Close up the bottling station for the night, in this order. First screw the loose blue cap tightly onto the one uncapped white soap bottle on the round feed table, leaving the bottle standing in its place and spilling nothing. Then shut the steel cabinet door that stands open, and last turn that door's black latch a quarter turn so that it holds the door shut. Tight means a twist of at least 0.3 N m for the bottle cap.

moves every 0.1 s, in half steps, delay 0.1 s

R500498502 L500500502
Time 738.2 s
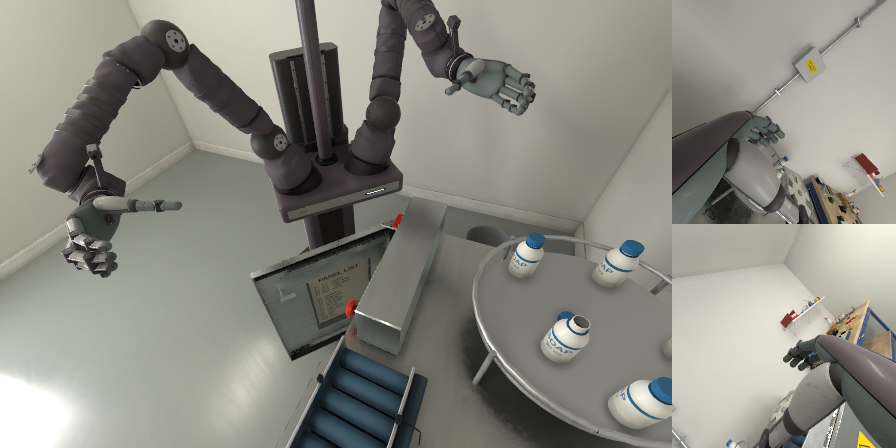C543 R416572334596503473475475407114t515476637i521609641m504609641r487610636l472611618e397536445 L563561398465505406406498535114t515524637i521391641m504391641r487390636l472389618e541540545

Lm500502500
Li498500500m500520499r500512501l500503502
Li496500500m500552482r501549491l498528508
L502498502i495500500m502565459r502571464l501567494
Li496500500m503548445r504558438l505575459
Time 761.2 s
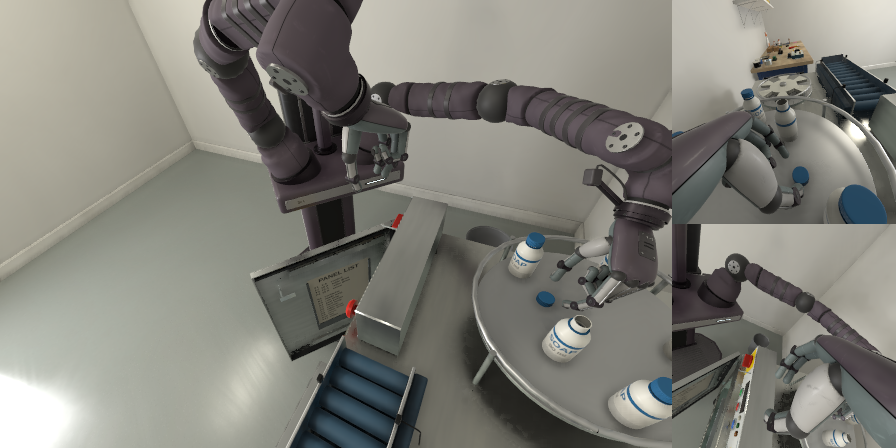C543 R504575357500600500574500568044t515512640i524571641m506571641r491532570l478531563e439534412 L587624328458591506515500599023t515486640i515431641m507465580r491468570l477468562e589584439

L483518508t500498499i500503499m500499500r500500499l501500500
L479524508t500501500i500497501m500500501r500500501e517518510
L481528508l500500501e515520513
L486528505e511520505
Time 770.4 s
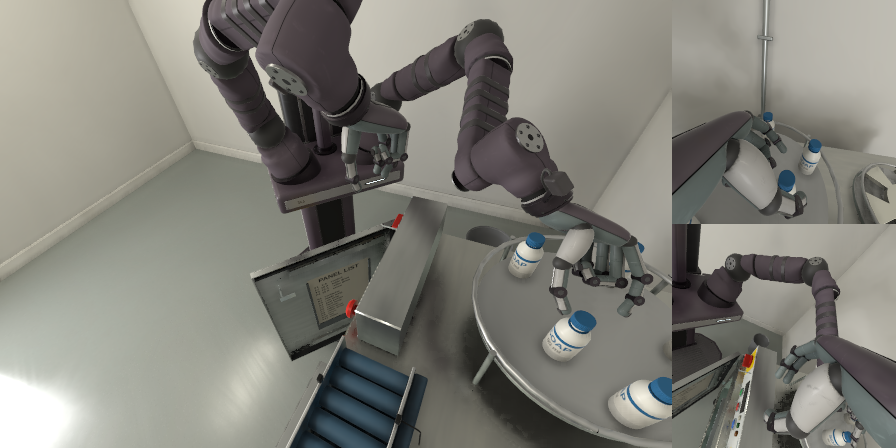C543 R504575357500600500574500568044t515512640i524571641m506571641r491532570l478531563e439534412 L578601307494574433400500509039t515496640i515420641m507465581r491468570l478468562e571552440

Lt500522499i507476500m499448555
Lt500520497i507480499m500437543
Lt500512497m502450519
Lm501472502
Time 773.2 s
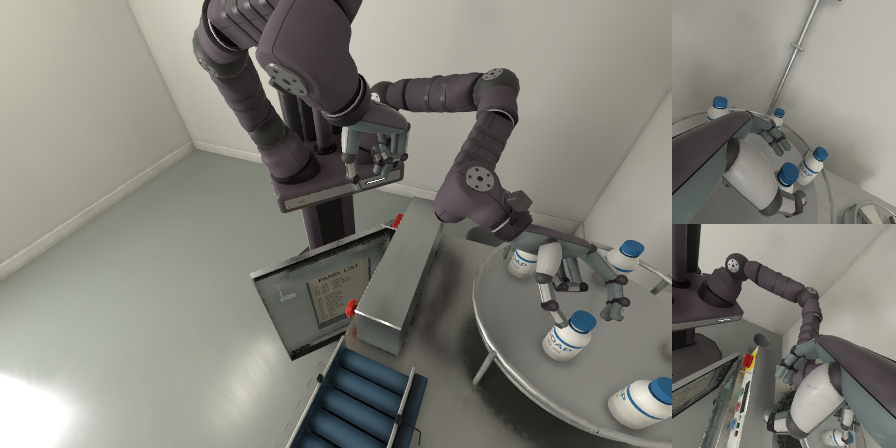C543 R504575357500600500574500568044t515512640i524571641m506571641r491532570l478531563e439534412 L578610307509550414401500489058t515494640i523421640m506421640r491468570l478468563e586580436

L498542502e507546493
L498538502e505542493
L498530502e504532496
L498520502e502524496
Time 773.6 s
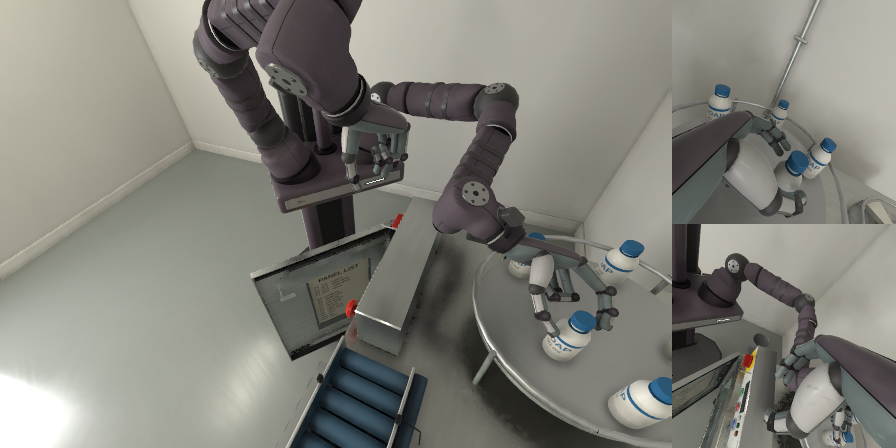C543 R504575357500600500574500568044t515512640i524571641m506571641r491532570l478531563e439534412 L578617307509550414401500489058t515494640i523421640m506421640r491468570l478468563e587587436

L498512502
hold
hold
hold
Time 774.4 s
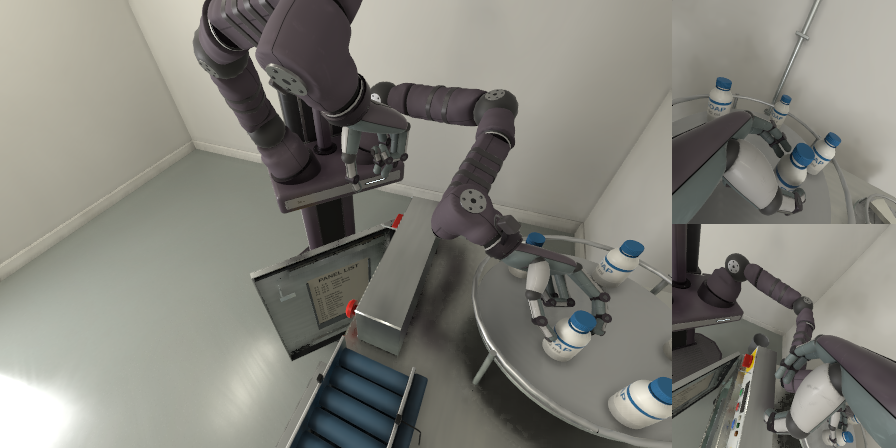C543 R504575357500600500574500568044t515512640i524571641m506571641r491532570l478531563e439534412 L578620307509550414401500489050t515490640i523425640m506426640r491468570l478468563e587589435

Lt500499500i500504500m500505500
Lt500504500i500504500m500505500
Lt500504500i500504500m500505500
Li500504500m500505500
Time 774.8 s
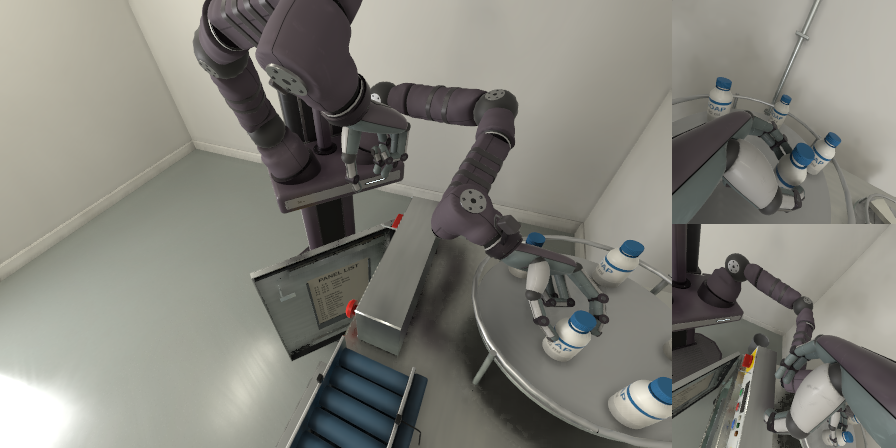C543 R504575357500600500574500568044t515512640i524571641m506571641r491532570l478531563e439534412 L578620307509550414401500489045t515491640i523430640m506432640r491468570l478468563e587589435

Li500504500m500505500
Li500504500m500505500
Li500504500m500505500
Li500504500m500500499
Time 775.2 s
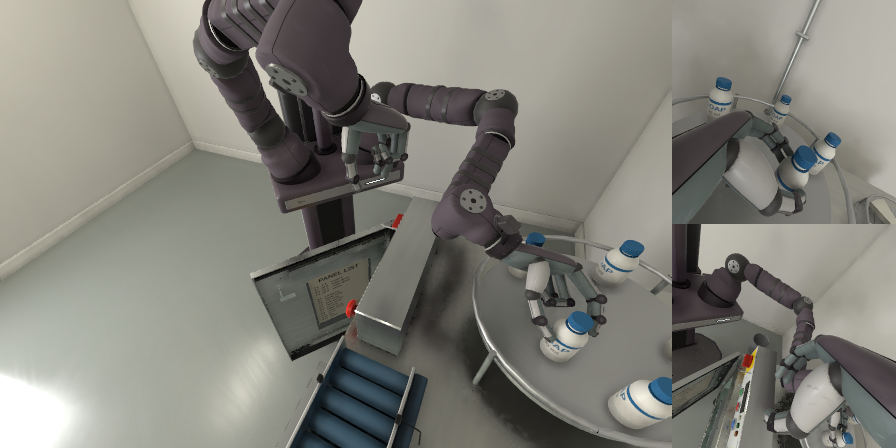C543 R504575357500600500574500568044t515512640i524571641m506571641r491532570l478531563e439534412 L578620307509550414401500489042t515493640i523435640m506437641r491468570l478468563e587589435

Li500504501m500499500
L500498502i500504500
Lt500498500i500500499m500501500
Lt500486499i499505498m500506498r500500498l500500498
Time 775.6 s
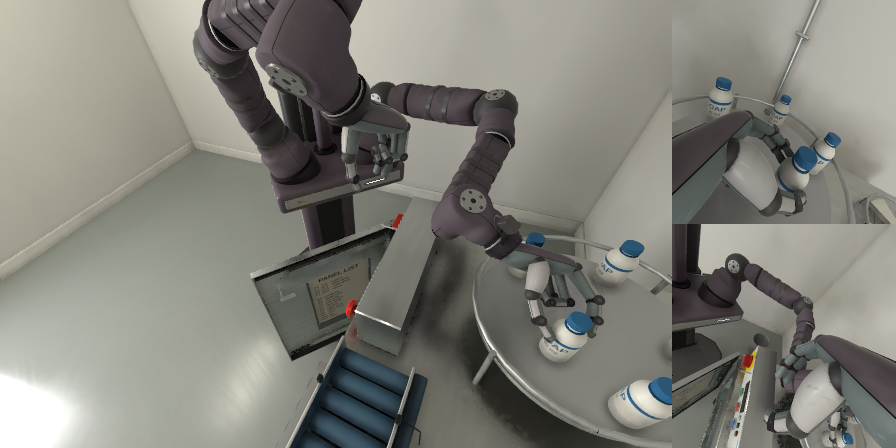C543 R504575357500600500574500568044t515512640i524571641m506571641r491532570l478531563e439534412 L578620307509550414401500489041t515494640i524439641m506437641r491468570l478468563e587589435

Lt501474496i498511496m500511495r500500496l500500497
Lt502467493i498516494m499515493
Lt502469494r500500496l500499497
Lt502468493i497518493m499517493r500499496l500499497
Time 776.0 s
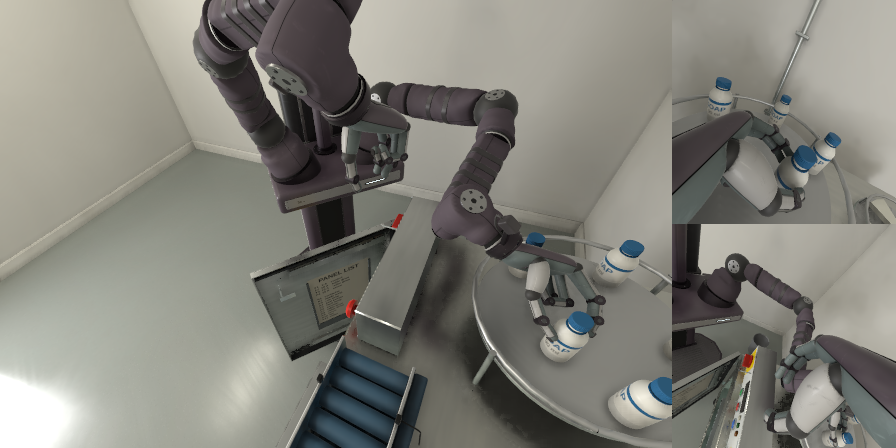C543 R504575357500600500574500568044t515512640i524571641m506571641r491532570l478531563e439534412 L578620307509550414401500489037t515490640i524438640m506438640r491468567l478468560e587589435

Ll500499497
Lt502467493r500499497l500499497
Li498518494r500499497l500499497
hold
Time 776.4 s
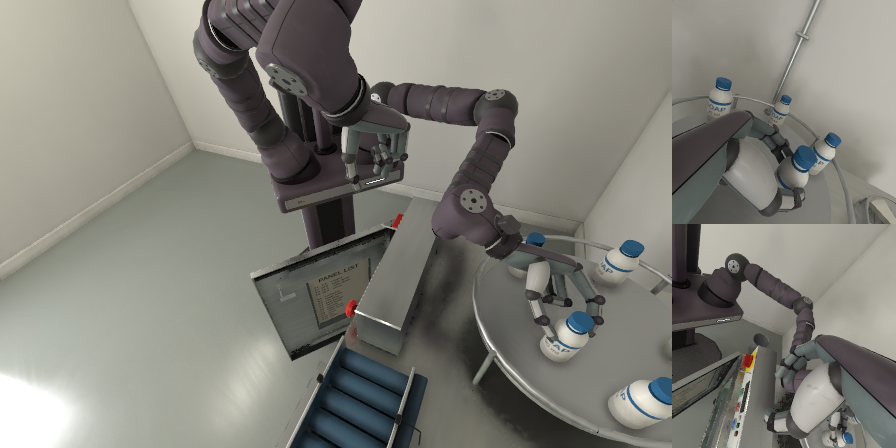C543 R504575357500600500574500568044t515512640i524571641m506571641r491532570l478531563e439534412 L578620307509550414401500489036t515490640i523439640m506439640r491466562l478466556e587589435

L498496502r500499497l500499497
L498490502
L496480502
L494460505r500498499l499499499
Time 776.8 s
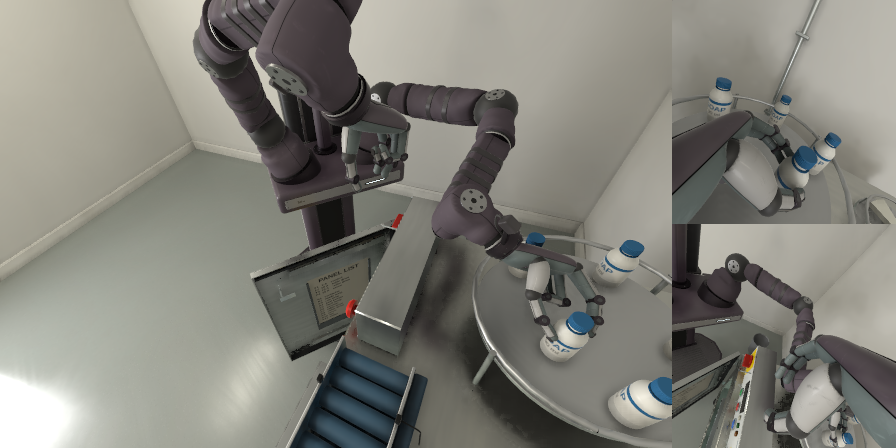C543 R504575357500600500574500568044t515512640i524571641m506571641r491532570l478531563e439534412 L578620307509550414401500489036t515490640i524439641m506439640r491465559l478465553e587588435

L493442507
L491426511498502498500
L486420518498506500500
L477424530500514500500
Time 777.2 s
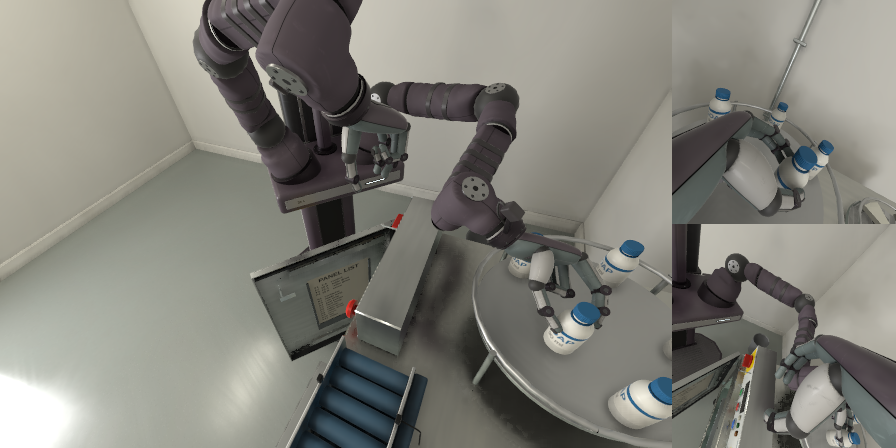C543 R504575357500600500574500568044t515512640i524571641m506571641r491532570l478531563e439534412 L577611308509550414401500490036t515490640i524439641m506439640r491463558l477464552e587582437

L464436546500524500500e533466549
L448454564500540500500
L434470579500552500500
L425480590500560500500
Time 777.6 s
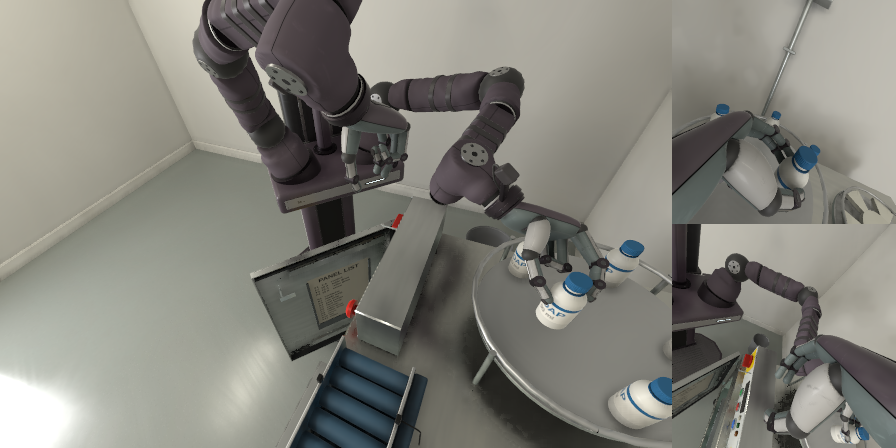C543 R504575357500600500574500568044t515512640i524571641m506571641r491532570l478531563e439534412 L572602314499550413400500501036t515490640i524439641m506439640r491463558l477464552e592578444

R500500502 L417488595500564500500
R508502503 L415496595500564500500e558516599
R520508502 L417500591500564500500e553538587
R543516504 L420506586498560500500e546544578
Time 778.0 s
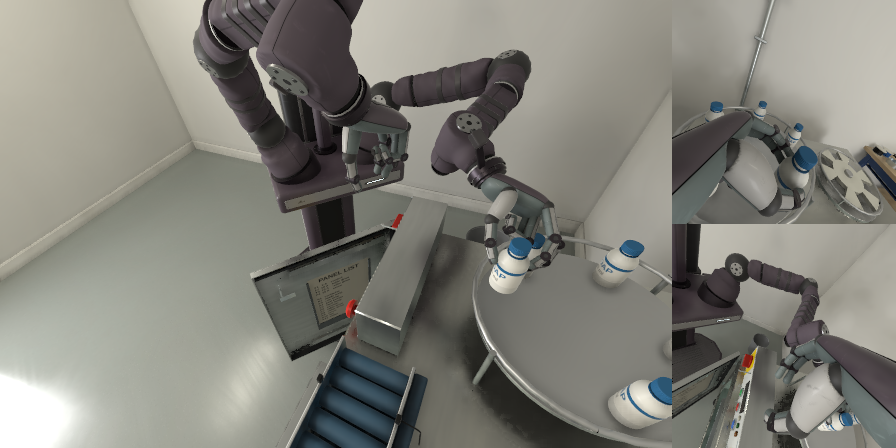C543 R504575357500600500574500568044t515512640i524571641m506571641r491532570l478531563e440534412 L555600331466550420408500539036t515490640i524440641m506439640r491463558l477464552e604577464

R563522504 L424508582498558500500e538532575
R579530504 L426510580498556500500
R585532503 L425512578500554500500
R581530504 L431512571500550500500
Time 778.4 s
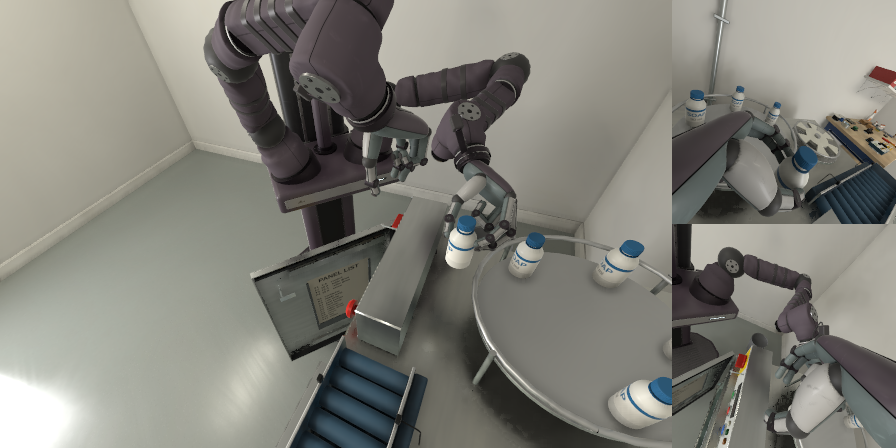C543 R513578357500600500574500568044t515512640i524571641m506571641r491532570l478531563e445536410 L543601343445550433423500564036t515490640i524440641m506439640r491463558l477464552e608580473

R569526503 L438512563500544500500
R549518503 L453508549500534500500
R530512503 L465504534500524502500
R514506503 L480502520500514500500
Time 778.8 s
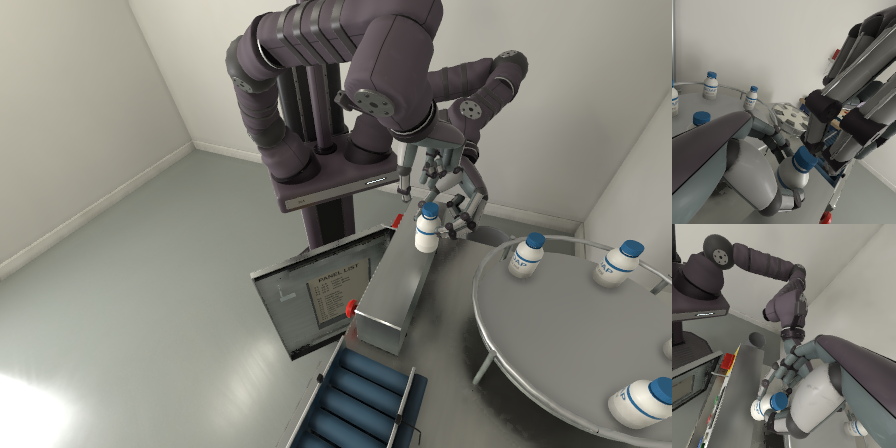C543 R526583357500600500574500568044t515512640i524571641m506571641r491532570l478531563e454541407 L532603355429550450443500582036t515490640i524440641m506439640r491463558l477464552e610581481

L489500509t504466493i497518493m499515494
R500498502
hold
L498498502
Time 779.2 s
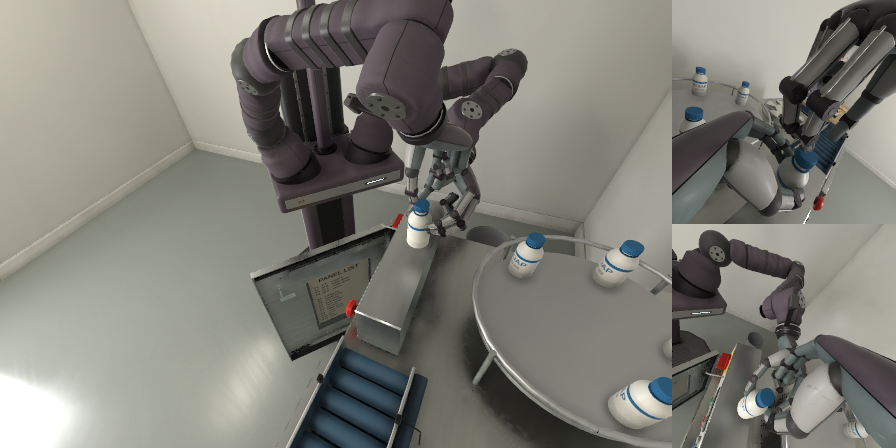C543 R528584357500600500574500568044t515512640i524571641m506571641r491532570l478531563e455542407 L530604357427550454447500585036t516490640i524439641m506439641r491463558l477464552e610581482

hold
hold
hold
hold
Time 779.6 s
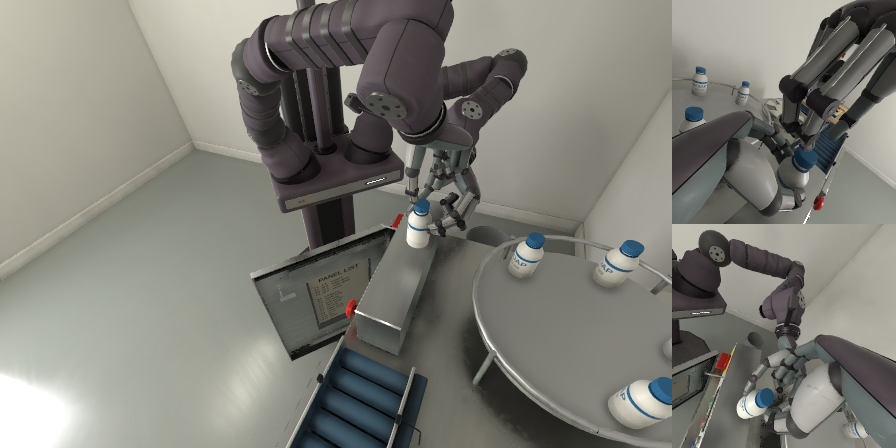C543 R528584357500600500574500568044t515512640i524571641m506571641r491532570l478531563e455542407 L530604357427550454447500585036t516490640i523439641m506439641r491463558l477464552e610581482

L496498500
L494498501
hold
hold
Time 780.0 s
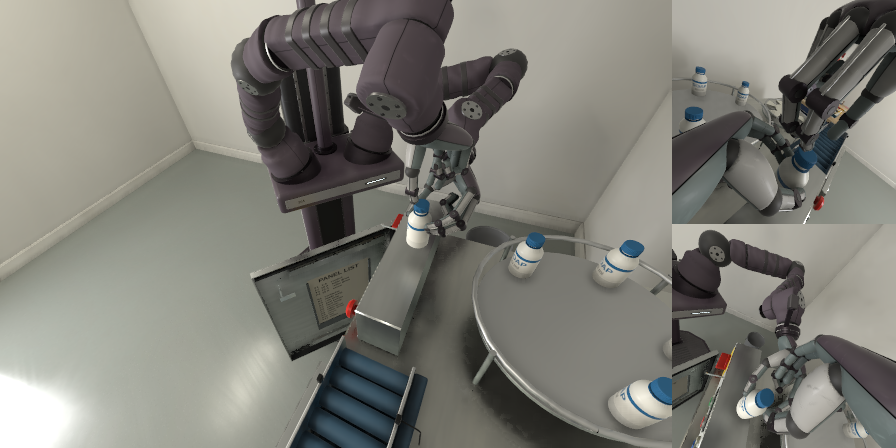C543 R528584357500600500574500568044t515512640i524571641m506571641r491532570l478531563e455542407 L530604357427550454447500585036t516490640i523439641m506439641r491463558l477464552e610581481

hold
R496502504
R496506504 Lt502466493m500515494
R495512507
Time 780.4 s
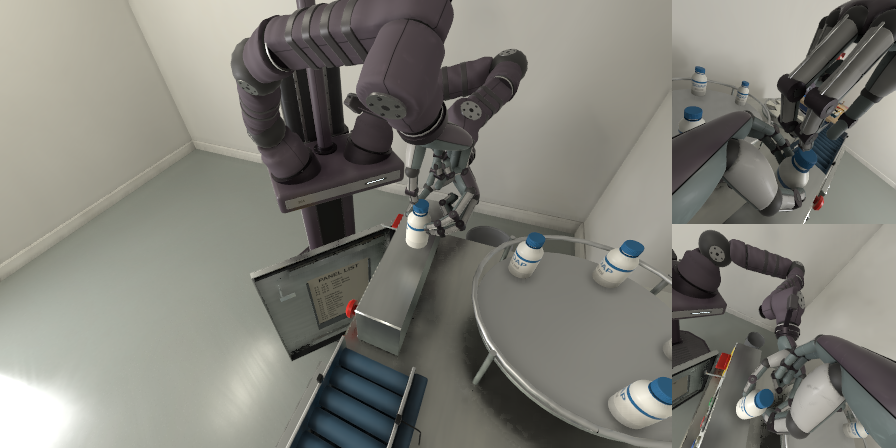C543 R528584357500600500574500568044t515512640i524571641m506571641r491532570l478531563e455542407 L530604357427550454447500585036t516490640i523439641m506439641r491463558l477464552e610581481

R493518507
R495524507
R494528505
R496528502
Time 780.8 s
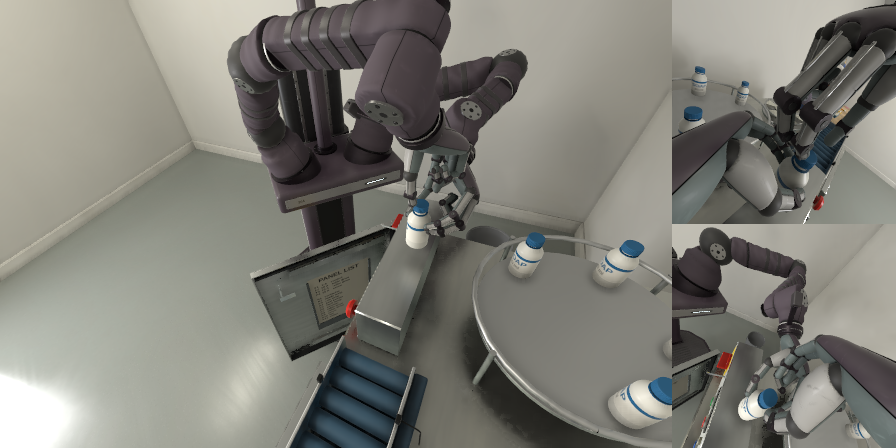C543 R527587358500600500574500568044t515512640i524571641m506571641r491532570l478531563e453541407 L530604357427550454447500585036t515490640i524439641m506439641r491463558l477464552e610581481

R496528502t500505500i500494500m500495500
R496522502
R498516502t500505500i500494500m500495500
Rt500504500i500494500m500495500
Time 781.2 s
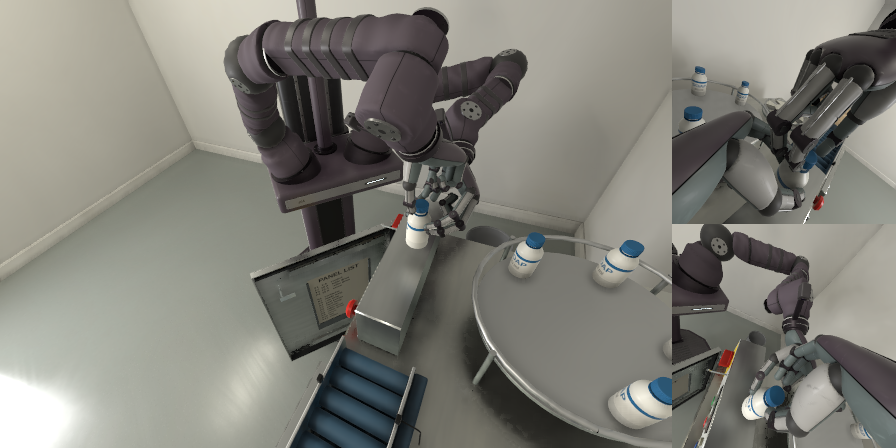C543 R527592358500600500574500568035t515516640i524566641m506567641r491532570l478531563e452541407 L530604357427550454447500585036t515490640i524439641m506439641r491463558l477464552e610581481

Rt500504500i500494500m500495500
R496500502t500504500i500494500m500495500
Rt500504500i500494500m500495500
Rt500505500i500494500m500495500
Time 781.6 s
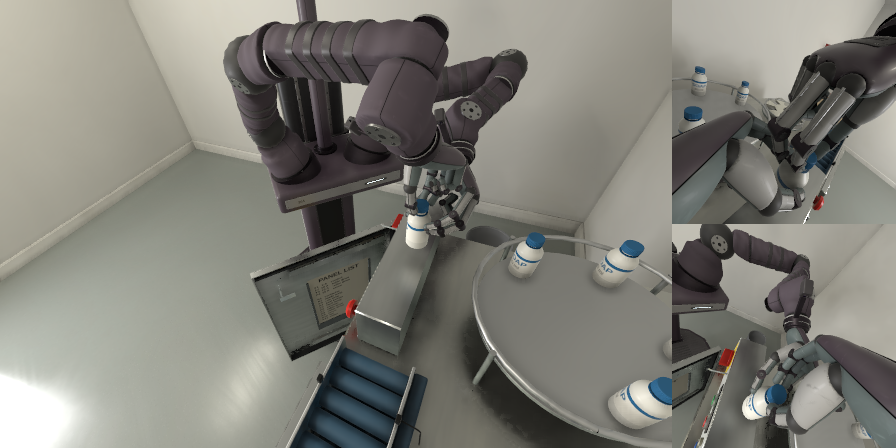C543 R527593358500600500574500568025t515520640i524559641m506562641r491532570l478531563e452541407 L530604357427550454447500585036t515490640i524439641m506439641r491463558l477464552e610581481

Rt500499500i500499500m500495500
Rt500506499i499495498m500497499
R498498500500506500500t501518496i498490496m500493496r500500497l500501497
R498498500500532500500t502525493i498488495m500491495r500500496
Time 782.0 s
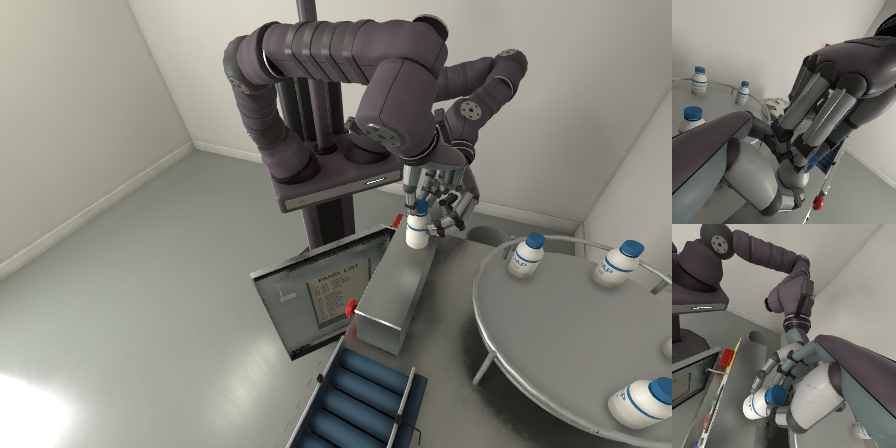C543 R527593358500600500574500568022t515521640i524556641m506558641r491532570l478531563e452541407 L530604357427550454447500585036t515490640i524439641m506439641r491463558l477464552e610581481

R496498500498564500500l500500497
R496498502498586500500t502523494i497487495m499489495r500501496l500501497
R494498503498598498500l500501497
R496498500500600498500t503524493i496486494m499487494r500501497l500501497 L498498502
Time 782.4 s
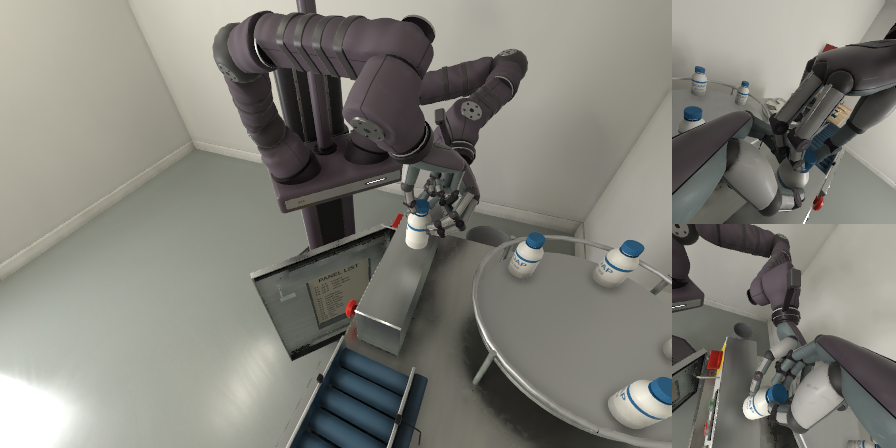C543 R527593358499600500589501545019t515523639i525556641m506558641r491533566l478532559e446535412 L530604357427550454447500585036t515490640i524439641m506439641r491463558l477464552e610581481

R496498498500602498500i497487495r500501497l500501497
R496498498500602498500t503527492i497485494m500487494r500501497l500501497
R494498501498602498500t504530490i496484493m500485493r500501497l500501497
R494498503498600500500t504531490i496483493r500501497
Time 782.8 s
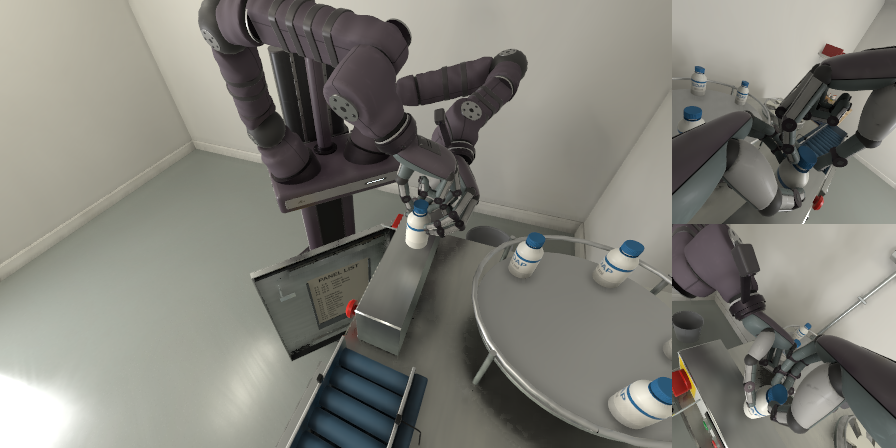C543 R527593358499600501598501481018t515523639i525555641m506558640r491534561l478534554e440523428 L529604357427550454447500585036t515490640i524439641m506439641r491463558l477464552e610581481

R496498502498600500500r500501497l499501498e531466585
R496498502498600500500r500501498
R496498502498602500500
R496498502498602500500
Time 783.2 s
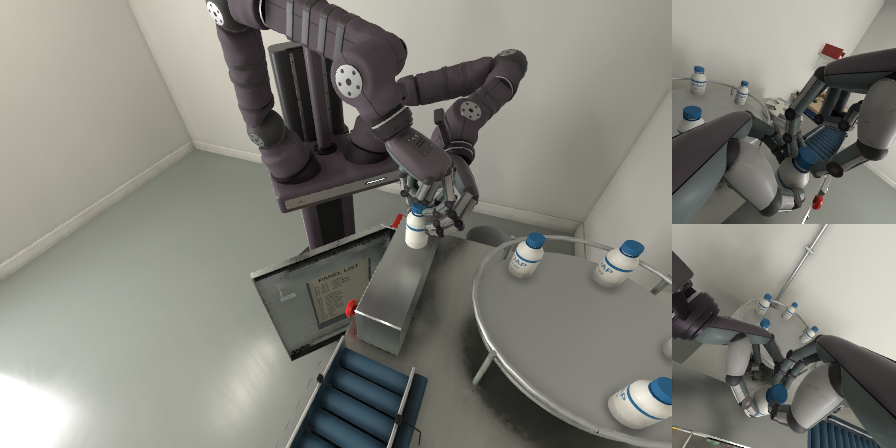C543 R527593358500600501572501431018t515524640i525555641m506558640r491536558l477535552e446518442 L529604357427550454447500585036t515491640i524440641m506439641r491463558l477464552e610581481

R496498502498602502500
R496498502498602502500
R496498502498602502500
R496498504498602502500
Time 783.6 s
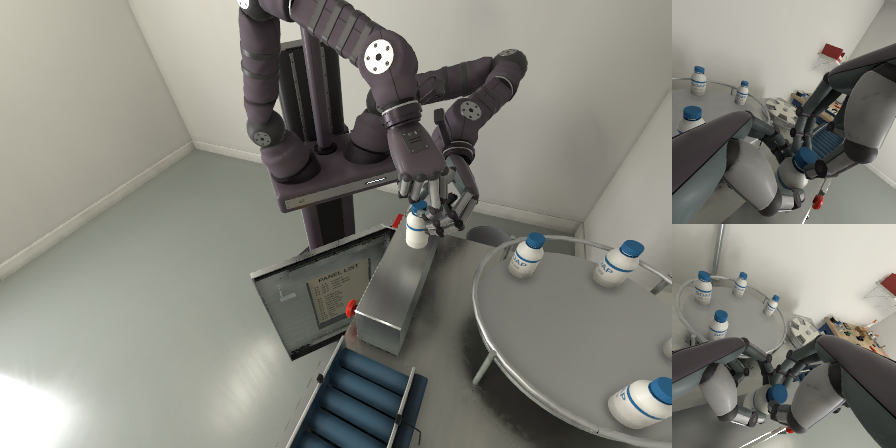C543 R527594358501600501522501403018t515524640i525555641m506558640r491536558l477535552e461519453 L529604357427550454447500585036t515491640i524440641m506439641r491463558l477464552e610581481

R496498504498602504500
R496498504498602504500
R496498504500602502500
R496498504500602502500
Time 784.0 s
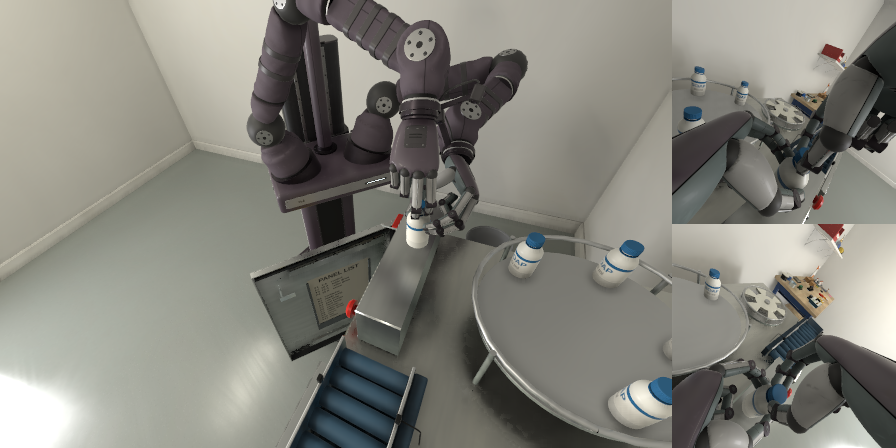C543 R527593358500600500465500406018t515524639i525555641m506558641r491536558l477535552e478527456 L529604357427550454447500585036t515491640i524440641m506439641r491463558l477464552e610581481

R496498504500602502500
R497500506500600502500
R497500506500596502500t503524493i496487494m500488494
R497500506502568500500t501508498i499495498m500496498
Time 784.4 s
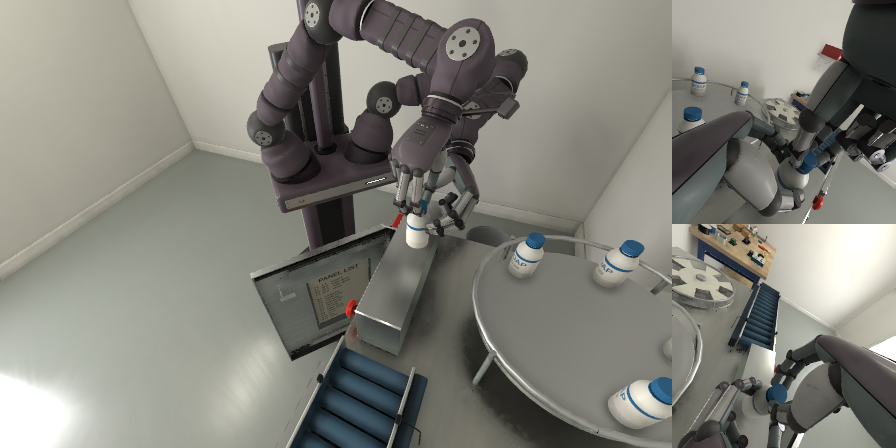C543 R527593358500600499419500442018t515524640i525555641m506558641r491536558l477535552e492538449 L529604357427550454447501585036t514491640i524440641m506439641r491463558l477464552e610581481

Rt500499500i500501500m500501500 Lt505466492
R496498504502514500500t500497500i500503500m500503500
Rt500496500i500505500m500505500
Rt500488500i501514499m500513500r500498505l501498505
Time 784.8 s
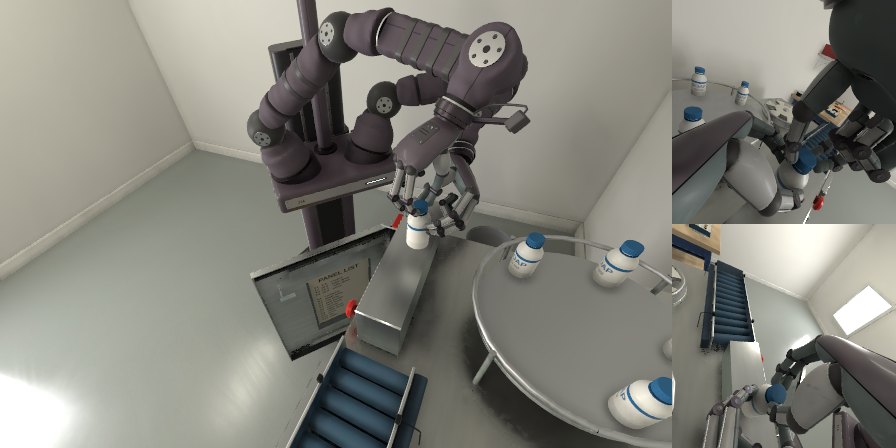C543 R527594358500600500408500462023t515521640i526558641m506559641r491536558l477535552e495542445 L530604357427550454447501585036t514491640i524440641m506439641r491463558l477464552e610581481

Rt500490500i498516499m500510500r500498506l501497507
Rt500495500i498509500r500499508l501497507
Rt500501500i498501500r500499507l500499505
Rr500498505l500500504
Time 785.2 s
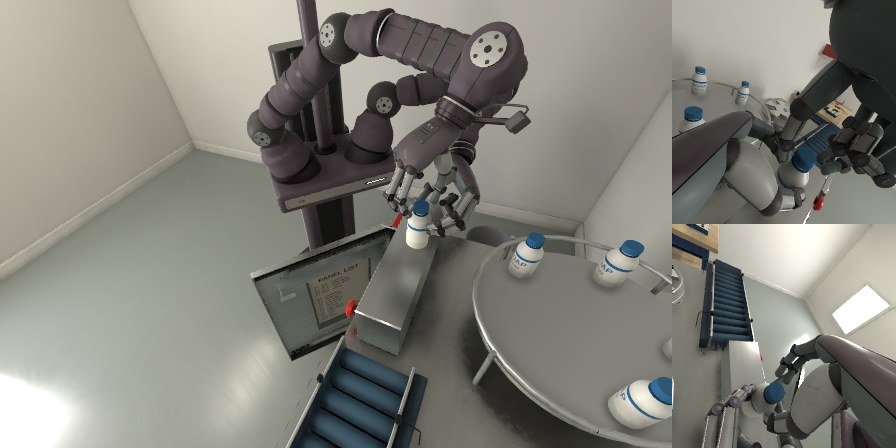C543 R527594358500600500407500462046t515511640i524574640m507571641r491534564l478532559e495543445 L530604357427550454447500585036t516490640i524440641m506439641r491463558l477464552e610581481

R496498502500494500500r500499503
R496498500500466500500i500499500
R496498500500436500500r500500501
R496496502500412500500
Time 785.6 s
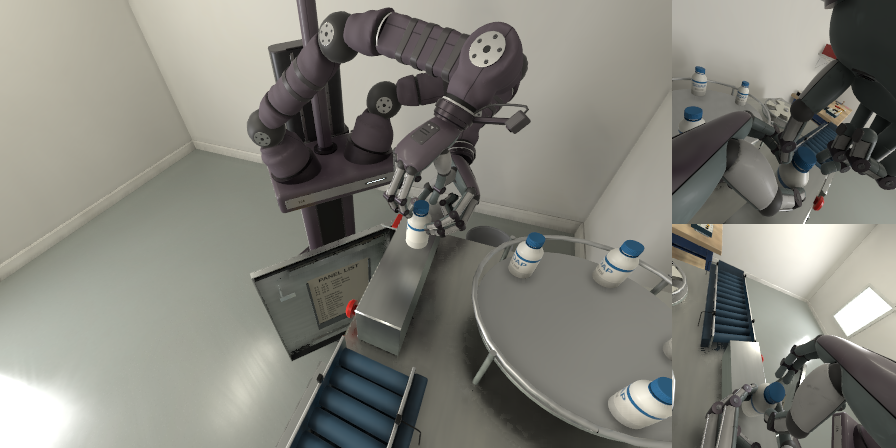C543 R527594358500600500412500453044t515513640i524571641m507571641r491532570l478532562e492539448 L530604357427550454447500585036t516490640i524440641m506439641r491463558l477464552e610581481

R496498502500400500500
R496498502498396500500
R498500502498396498500
R498498502500396498500
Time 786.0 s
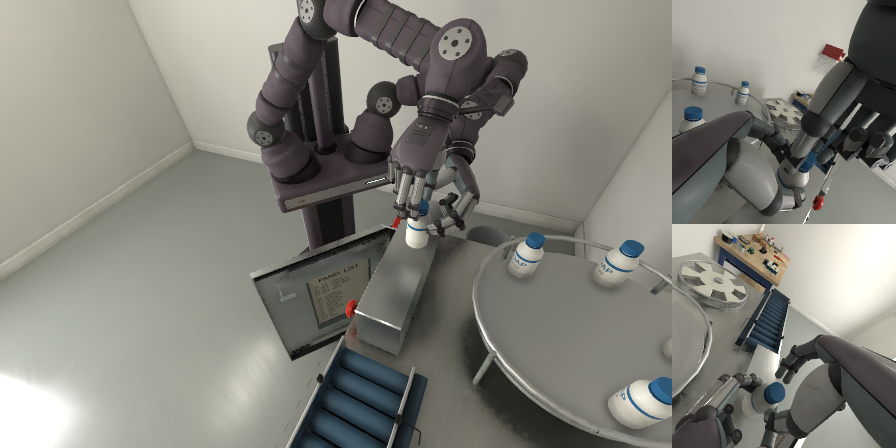C543 R526593358499600500449500414043t515513640i524571641m507571641r491532570l478532563e479527456 L530604357427550454447500585036t516490640i524440641m506439641r491463558l477464552e610581481

R498498502500396498500
R498498500500396498500
R498498500498398498500
R498498502498398498500
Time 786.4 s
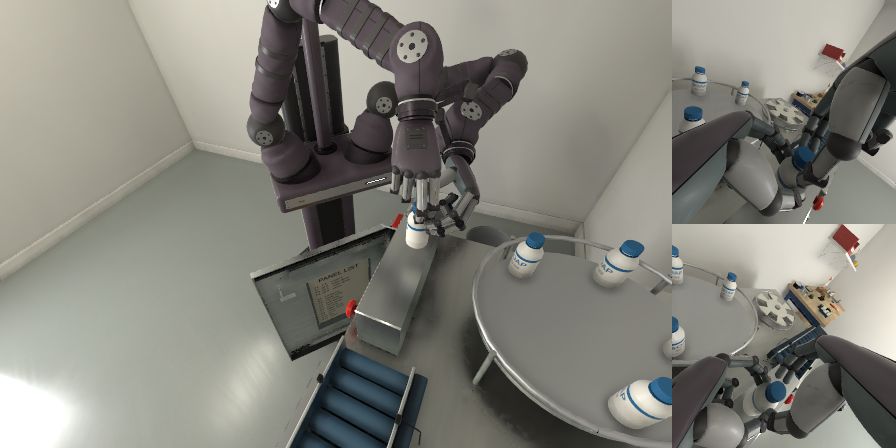C543 R527594358499600501506501400043t515513640i524571641m507571641r491532570l478532563e462519453 L530604357427550454447500585036t516490640i524440641m506439641r491463558l477464552e610581481

R498496502498402498500
R496494500500430498500
R496494500500462498500
R498494500500486498500
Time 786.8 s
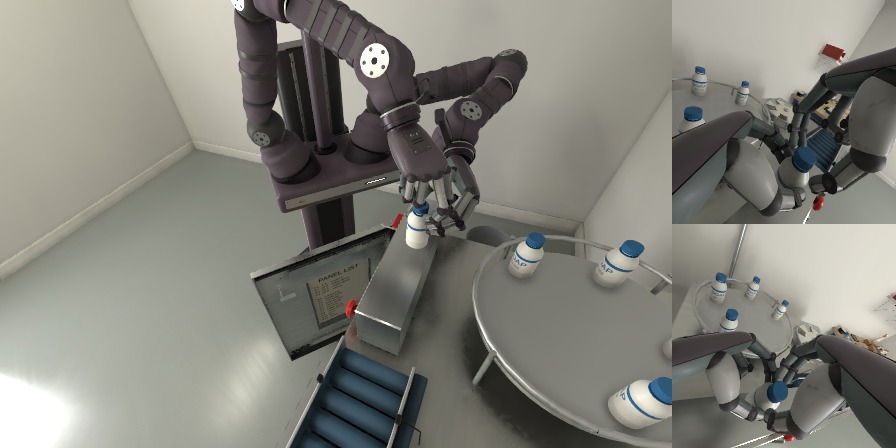C543 R527594358499600500553500415043t515513640i524571641m507571641r491532570l478532563e449518445 L530604357427550454447500585036t516490640i524440641m506439641r491463558l477464552e610581481

R498498502
hold
hold
Lt502466492i497519492
R498498502t500505500i500495500m500495500
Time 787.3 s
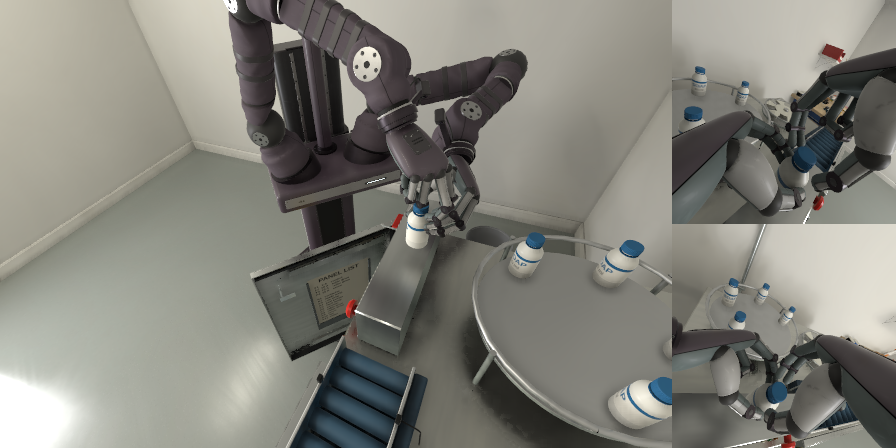C543 R527594358500600500556500417043t515513640i524571641m507571641r491532570l478532563e449518445 L530604357427550454447500585036t516490640i524440641m506439641r491463558l477464552e610581481

hold
Rt500505500i500495500m500495500
Rt500504500i500495500m500495500
Rt500504500i500495500m500495500
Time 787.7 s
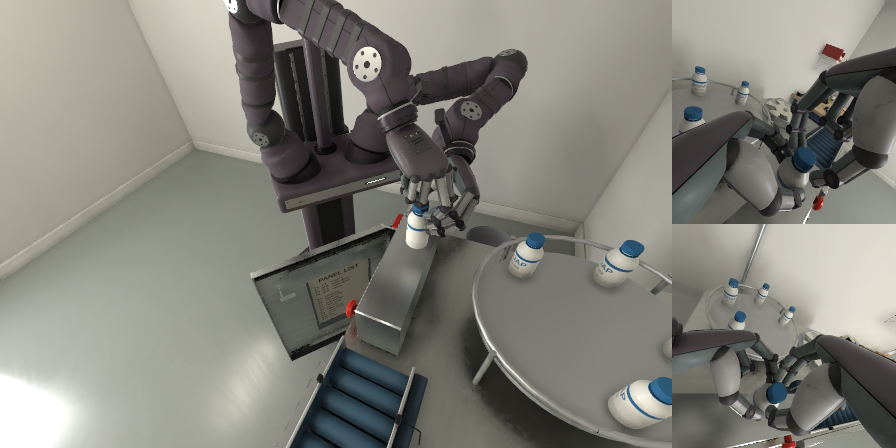C543 R527594358500600500556500417033t515518640i524565641m507565641r491532570l478532563e449518445 L530604357427550454447500585036t516490640i524440641m506439641r491463558l477464552e610581481

R498498500t500504500i500495500m500495500
Rt500504500i500495500m500495500
Rt500505500i500495500m500494500
Rt500501500i500499500m500499500
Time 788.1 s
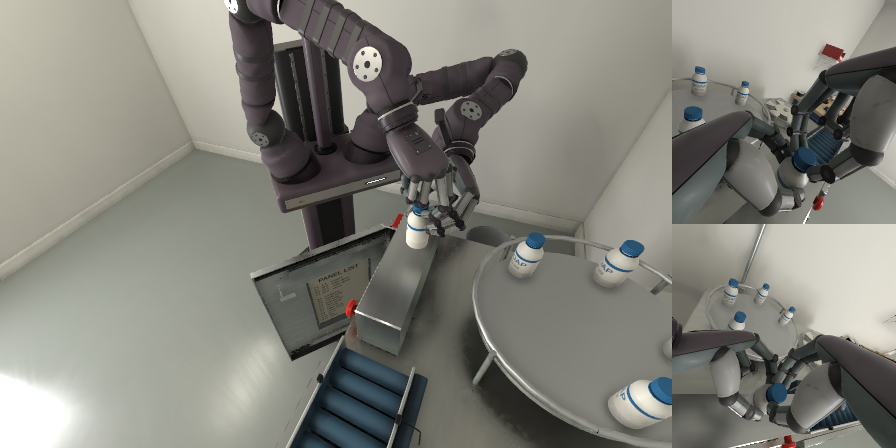C543 R527594358500600500556500417023t515522640i524559641m507560641r491532570l478532563e449518445 L530604357427550454447500585036t515490640i524440641m506439641r491463558l477464552e610581481

R496498502t501512497i499495498m499495497r500500499l500500499
Rt502523493i497489495m499490494r500500496l500500497
Rt502531489i497485493m499485492
R496498502500506500500t502529490r500500496l500500497
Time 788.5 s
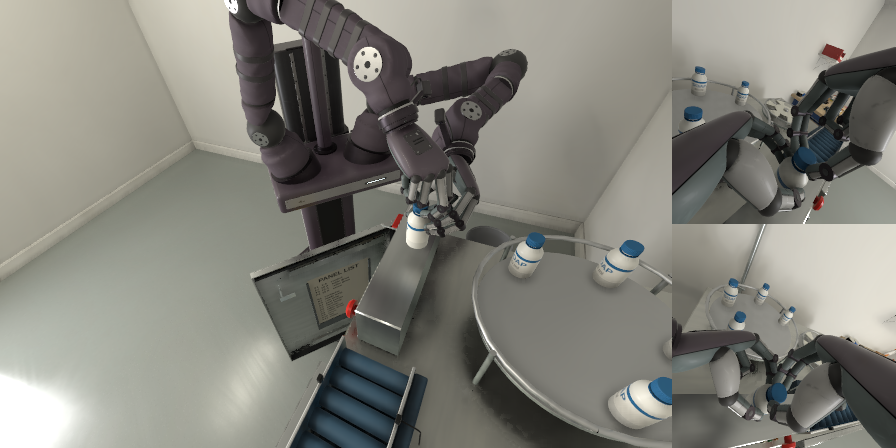C543 R527594358500600500556500417020t515524639i524559641m506559640r491532568l478532561e449518445 L530604357427550454447500585036t515490640i524440641m506439641r491463558l477464552e610581481

R496498502500534500500t503530490i497484494m500484493r500501496l500501497
R496498502500568500500l500501497
R498498502500592500500r500501497l500501497e601514562
R498496502498604500500r500501497l500501497
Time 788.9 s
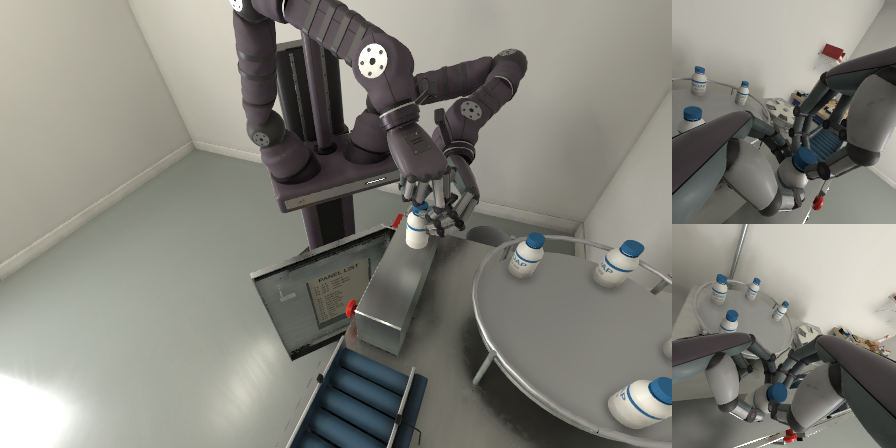C543 R527594358500600501536501407019t515525639i524558640m506559640r491533563l478533557e457518451 L529604357427550454447500585036t515490640i524440641m506439641r491463558l477464552e610581481

R496496502498608500500
R496496504498610500500r500501497l500501497
R496498504498610502500
R496498504498604502500
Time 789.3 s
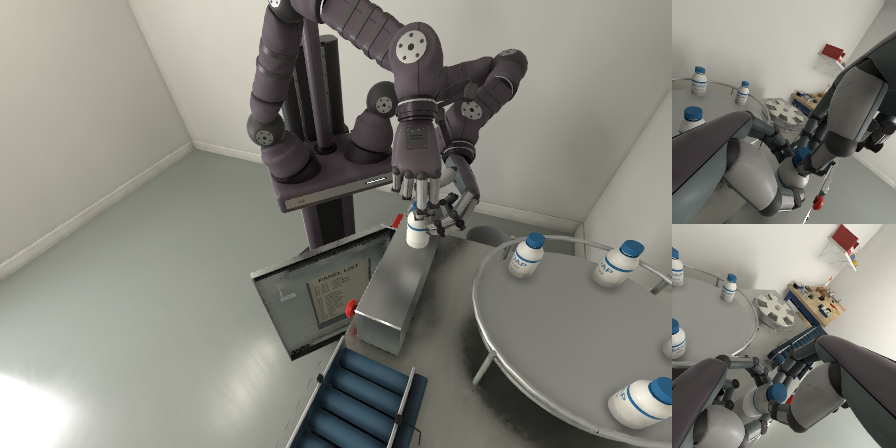C543 R527594358501600501484501401019t515525639i524558640m506558640r491534560l478534554e472523457 L530604357427550454447500585036t515490640i524440641m506439641r491463558l477464552e610581481

R498498504500574502500r500502499l499501499
hold
R496498502500516500500
Rt509530490m499482491
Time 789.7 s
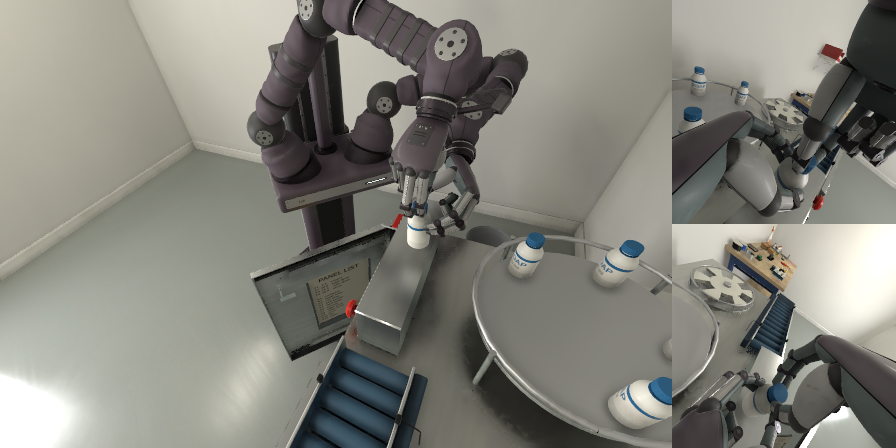C543 R527594358500600500441500419018t511525639i524557640m507560641r491536558l477535552e485531455 L530604357427550454447500585036t513490640i524440641m506439641r491463558l477464552e610581481

Lt506467493m499516493
R496496502
R496496502502510500500
R494496503502530500500
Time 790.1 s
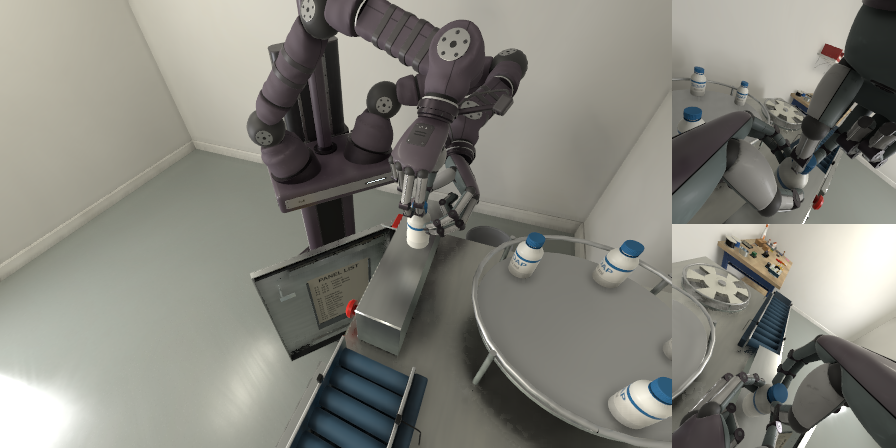C543 R527594358500600499439499421018t511525639i524557640m507560641r491536558l477535552e486532455 L530604357427550454447500585036t514490640i524440641m506439641r491463558l477464552e610580481

R496498502502548500500t510530490m498482491
R496498504500560500500
R496498504500552500500t512530490
R496498504500534500500 Lt507466493
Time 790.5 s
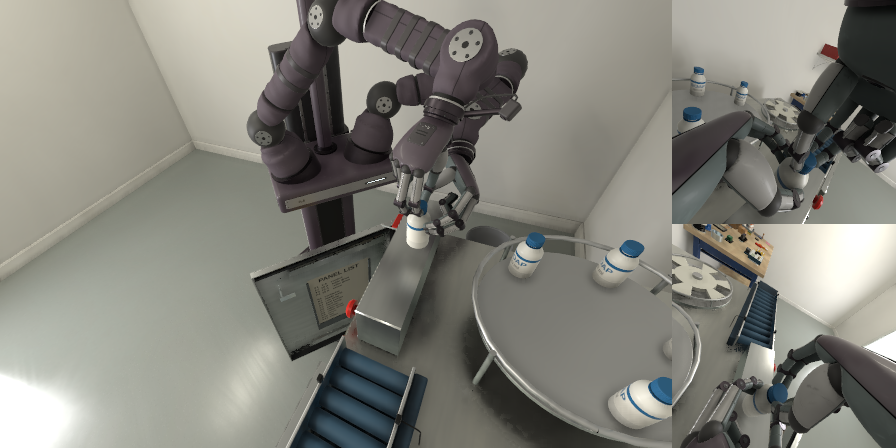C543 R527594358500600499421500439018t510525639i524557640m506560641r491536558l477535552e492538451 L529604357427550454447501585036t513490640i524440641m506438641r491463558l477464552e610580481

hold
Rt513530489
hold
Lt509466492
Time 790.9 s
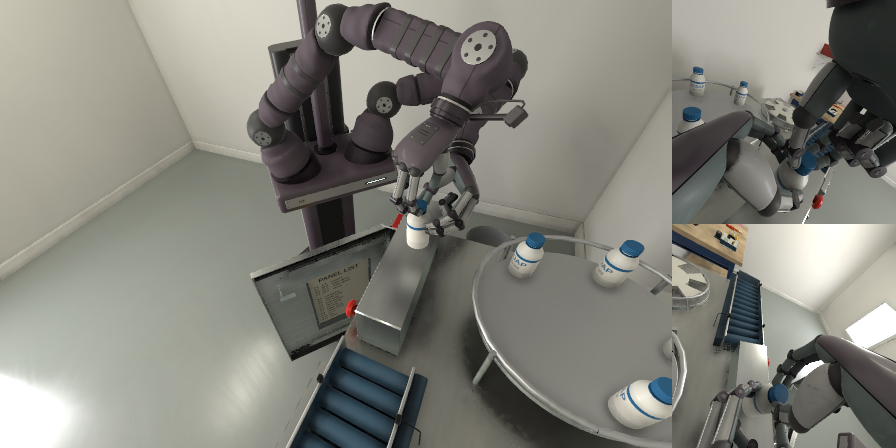C543 R527594358500600499415499447018t511525639i524556640m506560641r491536558l477535552e493539449 L529604357426550454448501585036t513491640i524440641m506439641r491463558l477464552e610580481

Rt511523493i497490496m499485493
Rt503508499i499496499m500495498
Rt499499500i500501500m500501500
Rt500497500i500503500m500503500 Lt510466492
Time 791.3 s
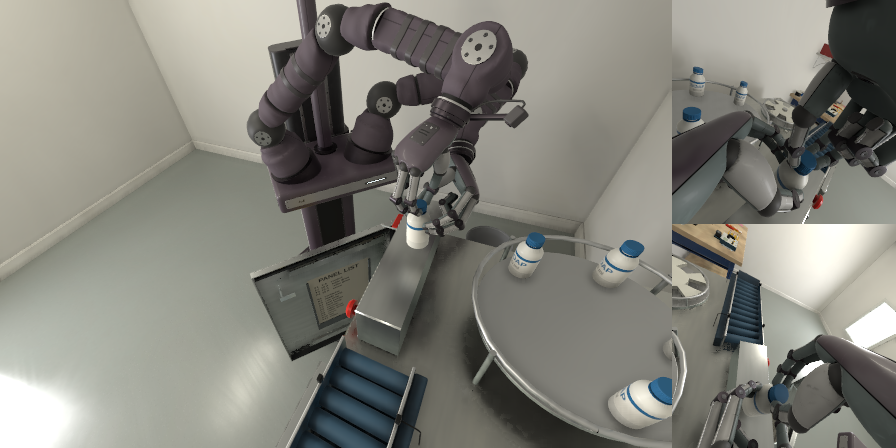C543 R527594358500600499415499447020t511524640i524556640m506561641r491536558l477535552e493539449 L529604357426550454448501585036t513491640i524440641m506439641r491463558l477464552e610581481

R494498503t500495500i500505500m500504500
Rt502487499i500513499m500512499r500498505l501498505
Rt503489500i500514499m500509499r500498506 Lt502465492
Rt503494500i499510500m500505499r500498506l500498506 Lt498466493m500513494
